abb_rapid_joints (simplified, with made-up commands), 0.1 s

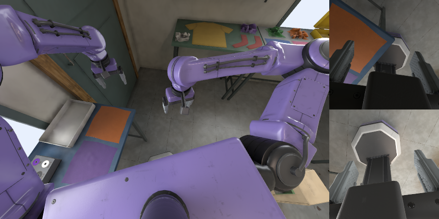R joints 116 52 77 136 -42 -102 112, 335 -133 205, 0 0 -100, 0 -100 0, 94. L joints 143 -7 12 86 17 -67 33, 554 132 204, 0 0 -100, 0 -100 0, 94. Torso joints 742. Base. Head -15 62. Camera 114 -17 639, 45 -12 -88, -26 -97 0
T_ROB_R: MoveAbsJ [115.6,52.5,77.1,135.9,-42.1,-101.8,112.5], v10, fine, tool0;
T_ROB_R: g_MoveTo 94.0;
T_ROB_L: MoveAbsJ [143.4,-7.1,11.5,85.8,16.8,-66.9,32.5], v10, fine, tool0;
T_ROB_L: g_MoveTo 94.0;
Set_torso [742.4];
Set_base [0.0,0.0,0.0];
Set_head [-15.0,61.9];

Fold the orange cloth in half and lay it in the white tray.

T_ROB_R: MoveAbsJ [115.8,52.5,77.2,136.2,-42.0,-101.8,112.7], v150, fine, tool0;
T_ROB_L: MoveAbsJ [143.8,-7.1,11.6,86.3,16.7,-66.7,32.5], v150, fine, tool0;
Set_base [25.4,0.0,-0.1];
Set_head [-15.0,61.8];
